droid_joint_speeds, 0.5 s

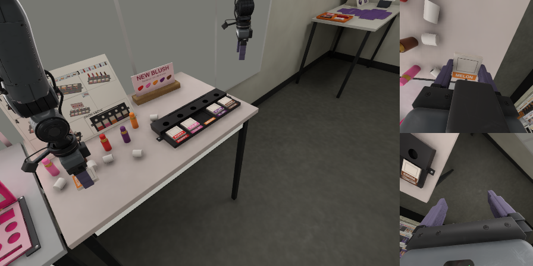R joints 57 58 -92 122 -72 -30 -76, 301 -255 181, 0 0 -100, 71 -71 0, 94. L joints 41 87 -104 85 -27 1 -4, 196 628 81, 0 1 -100, -100 6 0, 59. Torso joints 669. Base. Camera -345 612 598, 56 -49 -67, -68 -73 -4

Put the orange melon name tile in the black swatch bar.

[0.00, 0.00, 0.00, 0.00, 0.00, 0.00, 0.00, 0.00, -0.02, 0.03, 0.15, 0.79, -0.19, -0.65, 1.23, 0.48, 0.000, 0.000, 0.000, 0.000]
